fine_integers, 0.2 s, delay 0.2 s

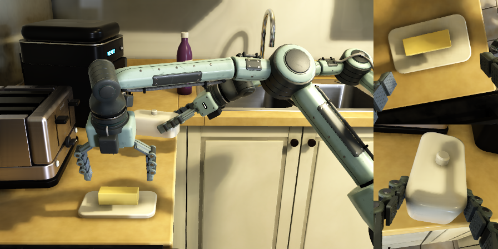R 719 183 1014, 72 42 -54, 50 -86 0, 74. L 561 467 1010, 24 -24 -94, -71 -70 0, 116. Camera -32 873 1403, 65 -67 -36, -71 -70 1
71896,18309,101368,-24718,-6688,-13414,7423,56107,46683,100990,27390,-11428,4888,11600

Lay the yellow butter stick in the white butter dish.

66362,27159,101482,-24010,-7767,-13113,6514,48656,49359,103316,27368,-11408,4861,11600
